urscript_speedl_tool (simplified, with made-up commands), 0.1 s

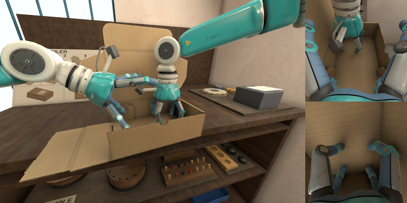R 46 189 341, 0 100 1, 57 -1 82, 68, tips 0 -40 123, 40 0 123, 0 41 123, -40 0 123. L -40 107 285, 83 48 30, 56 -63 -54, 126, tips 0 94 108, 93 0 110, 0 -92 112, -93 0 112. Base. Head -5 21. Camera 204, 0 35 94, 100 0 0

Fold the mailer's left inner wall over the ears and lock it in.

right: speedl(in_tool([0.000, 0.000, 0.000, 0.00, 0.00, 0.00]), a=5)
right: rq_move(114)
right: set_thumb([0.000, 0.000, 0.000])
right: set_index([0.000, 0.000, 0.000])
right: set_middle([0.000, 0.000, 0.000])
right: set_ring([0.000, 0.000, 0.000])
left: speedl(in_tool([0.021, 0.002, 0.030, 0.00, 0.00, 0.00]), a=5)
left: rq_move(0)
left: set_thumb([0.000, 0.000, 0.000])
left: set_index([0.000, 0.000, 0.000])
left: set_middle([0.000, -0.030, -0.020])
left: set_ring([-0.021, 0.000, -0.021])
set_base([0.000, 0.000, 0.00])
set_head([0.00, 0.00])
